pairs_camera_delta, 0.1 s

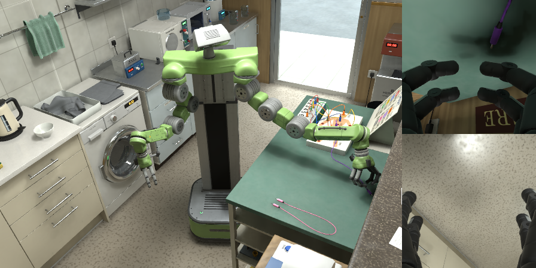R -287 229 1971, 12 80 58, 39 50 -77, 126, tips 18 -74 147, 18 74 147, -18 74 147, -18 -74 147. L 774 243 1686, 20 97 13, 96 -22 16, 22, tips 18 19 130, 18 -19 130, -18 -19 131, -18 19 131. Base. Camera 2111, -9 -81 -57

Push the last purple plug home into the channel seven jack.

R: position x=+0 y=+0 z=+0 thumb thumb_x=+0 thumb_y=+0 thumb_z=+0 index index_x=+0 index_y=+0 index_z=+0 middle middle_x=+0 middle_y=+0 middle_z=+0 ring ring_x=+0 ring_y=+0 ring_z=+0 | L: position x=+28 y=-9 z=+25 rotation rx=+0.4 ry=+2.3 rz=+1.1 thumb thumb_x=+0 thumb_y=+1 thumb_z=+0 index index_x=+0 index_y=+0 index_z=+0 middle middle_x=+0 middle_y=+0 middle_z=+0 ring ring_x=+0 ring_y=+0 ring_z=+0 | base forward=+0 left=+0 turn_left=+0.0
